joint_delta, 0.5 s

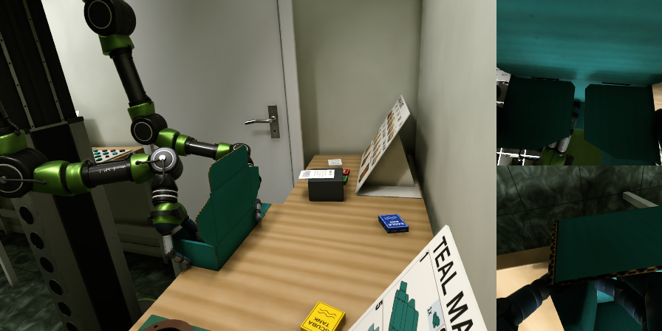R joints -31 -2 91 -38 -98 -51, 458 -86 823, 29 7 -95, 5 100 8, 26, tips 0 -21 144, 12 23 146, -12 21 145. L joints 13 1 73 70 -60 153, 486 111 833, -8 -84 -54, 100 -10 0, 126, tips 0 82 142, 12 -81 143, -12 -80 143. Torso joints 717. Base. Camera 894 -592 1247, -41 86 -31, 91 39 -13

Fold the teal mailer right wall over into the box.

R559460551577581451480t500512497i500489497m500489497 L500500500500500500500t500500500i500500500m500500500 B500500500
